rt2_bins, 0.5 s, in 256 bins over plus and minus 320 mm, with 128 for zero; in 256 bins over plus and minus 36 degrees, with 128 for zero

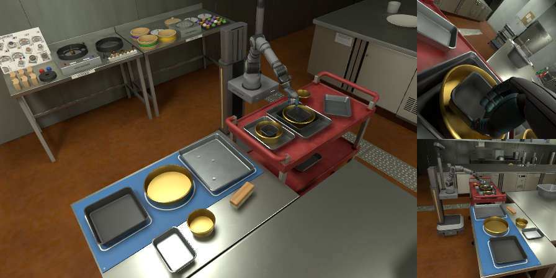R 568 -140 950, 5 0 -100, 100 0 5, 23, tips 13 21 104, 18 57 105, 3 57 105. Base. Camera 1497 -1376 1990, -63 42 -66, 58 81 -5

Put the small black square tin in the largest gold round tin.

0 130 128 115 129 129 126 179 128 128 128 128 128 128 128 128 128 128 128 128
